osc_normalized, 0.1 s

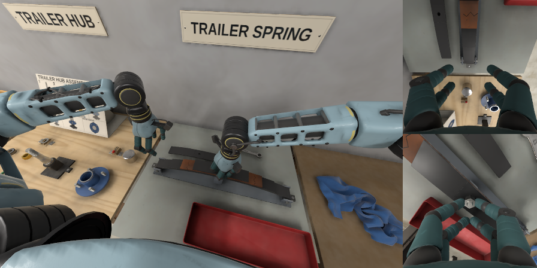R 364 -12 134, 0 0 -100, 68 -73 0, 13, tips 19 -15 131, 19 15 131, -19 8 129, -19 -8 129. L 376 258 211, 0 0 -100, -100 0 0, 57, tips 19 37 131, 19 -36 131, -19 -36 131, -19 37 131. Base. Camera 129 20 611, 63 15 -76, 23 -97 0

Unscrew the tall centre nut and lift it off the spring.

[0.026, -0.009, 0.000, -0.001, 0.002, 0.335, 1.00, 0.000, 0.002, -0.007, 0.000, -0.005, -0.006, 0.000, -0.012, -0.006, 0.000, 0.000, 0.000, 0.000, 0.000, 0.000, 0.000, 0.000, 0.000, -0.03, 0.000, 0.000, 0.000, 0.000, 0.000, 0.000, 0.000, 0.000, 0.000, 0.000, 0.000, 0.000, 0.000, 0.000, 0.000]
